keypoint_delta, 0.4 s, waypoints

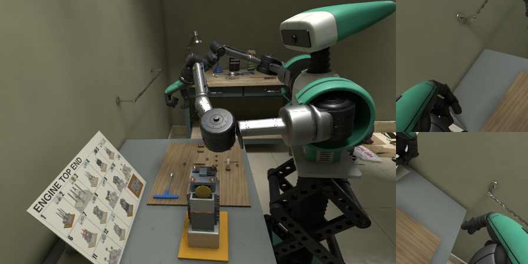R -21 325 1107, -1 100 -1, -100 -1 5, 96, tips 15 -13 123, 23 104 125, 6 106 125, -10 40 66, -22 39 59. L -99 340 909, 1 100 -4, 91 -2 -42, 15, tips 17 -26 107, 18 -68 108, 6 -44 74, -10 -40 66, -22 -40 59. Base. Camera 646, -2 44 90, 100 4 0

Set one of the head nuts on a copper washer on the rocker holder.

R500500500t500500500i500501500r500500500l501500499 L505498509504501505495500507t500500500m500500499r500499499l500499500 B500500500
